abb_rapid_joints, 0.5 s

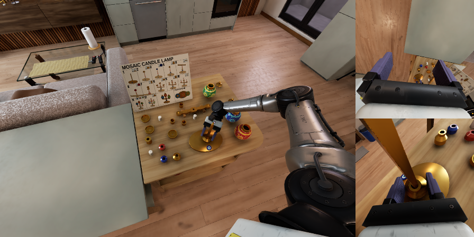R joints 50 70 -93 83 145 -72 51, 342 -386 59, -30 82 -48, 94 35 0, 50. L joints 116 64 -96 118 108 -100 124, 420 310 445, 0 0 -100, 93 -36 0, 94. Torso joints 393. Base. Camera 212 -46 749, 40 -36 -84, -66 -75 0
T_ROB_R: MoveAbsJ [49.7,69.6,-93.4,83.2,145.4,-72.3,51.1], vmax, fine, tool0;
T_ROB_R: g_MoveTo 49.6;
T_ROB_L: MoveAbsJ [116.1,63.8,-96.1,118.4,108.4,-99.7,124.3], vmax, fine, tool0;
T_ROB_L: g_MoveTo 94.0;
Set_torso [393.0];
Set_base [0.0,0.0,0.0];

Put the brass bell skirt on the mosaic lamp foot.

T_ROB_R: MoveAbsJ [49.1,68.8,-93.4,82.2,145.6,-72.3,50.5], vmax, fine, tool0;
T_ROB_R: g_MoveTo 73.6;
Set_base [0.1,0.1,0.0];
